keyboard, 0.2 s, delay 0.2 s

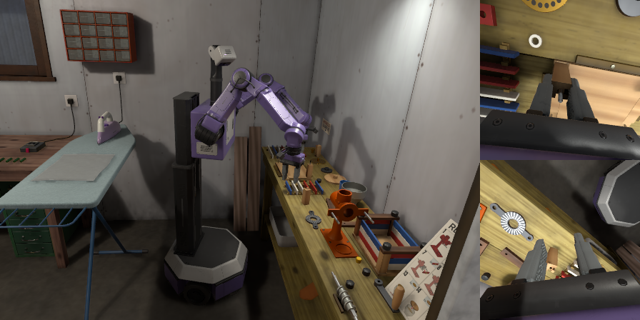R 246 599 1278, 0 100 0, -82 0 57, 44. L 394 675 1827, 1 100 1, 9 1 -100, 26. Base. Camera 760, 1 38 93, 100 -4 0

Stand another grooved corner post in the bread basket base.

L> z24
